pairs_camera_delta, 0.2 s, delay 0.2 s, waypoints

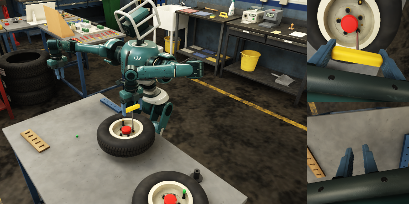R -582 -161 1540, 0 85 52, 65 -39 65, 20. L -107 42 1238, -2 84 53, 79 -32 52, 84. Base. Camera 922, 1 -85 -53

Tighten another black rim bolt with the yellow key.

R: position x=+0 y=+0 z=+0 | L: rotation rx=+0.1 ry=-14.7 rz=-9.4 grip=-9 | base forward=+0 left=+0 turn_left=+0.0
